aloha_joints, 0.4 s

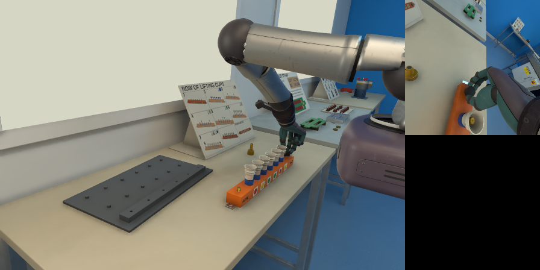R joints -7 85 -62 101 73 27 26, 380 -380 57, 0 0 -100, -26 -96 0, 18, tips 14 33 124, 23 67 125, 6 65 124, -10 40 63, -21 39 57. Torso joints 842. Base. Camera 96 671 418, 51 -81 -29, -84 -55 6
[-0.120, 1.477, -1.088, 1.758, 1.272, 0.464, 0.446, 0.19, 0.014, 0.033, 0.124, 0.023, 0.067, 0.125, 0.006, 0.065, 0.124, -0.010, 0.040, 0.063, -0.021, 0.039, 0.057, 0.842, 0.000, 0.000, 0.000]

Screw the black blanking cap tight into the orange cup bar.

[-0.067, 1.703, -1.334, 1.426, 1.010, 1.154, 1.435, 0.04, 0.018, 0.057, 0.114, 0.021, 0.053, 0.120, 0.005, 0.055, 0.120, -0.010, 0.040, 0.059, -0.021, 0.040, 0.053, 0.844, 0.000, 0.000, 0.000]
